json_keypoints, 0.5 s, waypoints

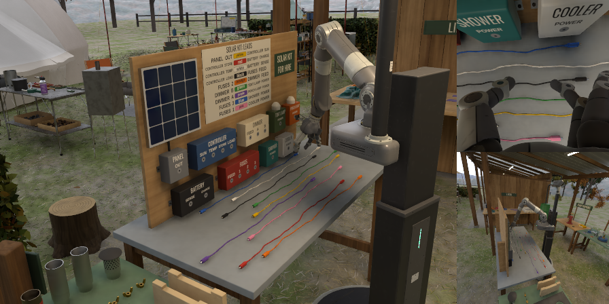R 633 -158 101, 35 13 -93, 20 -98 -6, 70, tips 0 -48 175, 30 123 159, 0 46 177, -30 123 159. Base. Camera -923 1364 851, 78 -53 -33, -57 -82 -4
{"arm": {"points": [590.8, -173.4, 212.5, 624.3, -113.8, 104.1, 642.0, -202.1, 98.6], "thumb": [0.0, -47.7, 174.7], "index": [30.3, 122.8, 158.7], "middle": [0.0, 45.7, 176.7], "ring": [-30.3, 122.8, 158.7]}, "base": [0.0, 0.0, 0.000]}

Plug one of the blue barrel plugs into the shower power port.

{"arm": {"points": [630.9, -147.9, 193.0, 674.9, -143.6, 72.7, 688.3, -225.1, 108.4], "thumb": [0.0, -47.3, 174.0], "index": [30.3, 124.8, 156.9], "middle": [0.0, 45.6, 176.8], "ring": [-30.3, 124.8, 156.9]}}
